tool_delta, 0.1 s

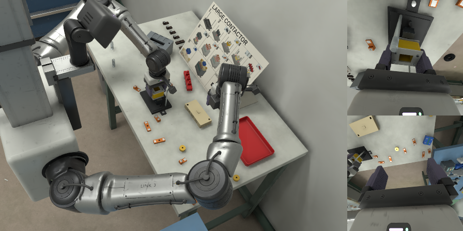R 234 885 667, 0 100 0, 45 0 -89, 94. L 27 1117 945, 0 100 0, -88 0 -47, 53. Base. Camera 1188, 7 81 59, 100 -9 0

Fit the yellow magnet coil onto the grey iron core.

R500500500 L500500502500500500490
